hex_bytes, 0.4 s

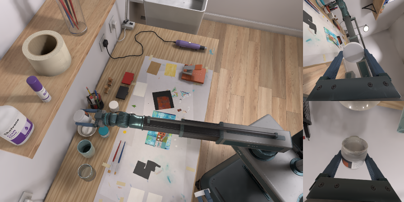R -364 1078 493, -97 17 15, -15 -1 -99, 66. L 230 1036 111, -26 0 97, 25 -97 6, 66. Camera 1252, 1 88 48, 100 -1 0

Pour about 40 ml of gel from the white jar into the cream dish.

9EC80D883806A197F24C47FF8027FF8008008004E3
